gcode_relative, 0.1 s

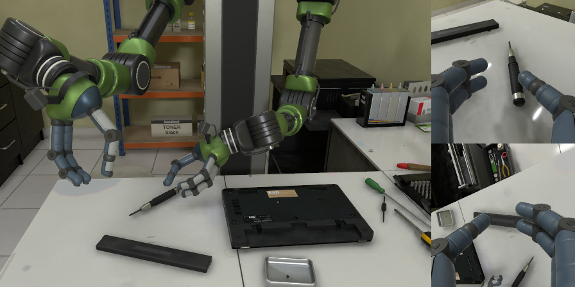R 800 -331 175, 44 25 -86, -21 -90 -37, 30, tips 0 -24 145, 12 23 147, -12 23 146. L 605 -210 38, 62 -69 -37, -76 -65 -8, 36, tips 0 27 145, 12 -26 146, -12 -26 146. Camera 1342 -178 455, -91 6 -40, 7 100 1

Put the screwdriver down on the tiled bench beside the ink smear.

T1 G91 G1 X0.0 Y0.0 Z0.0 A0.0 B0.0 C0.0 S29.5
T2 G91 G1 X-3.5 Y5.5 Z13.2 A0.0 B0.0 C0.0 S35.7
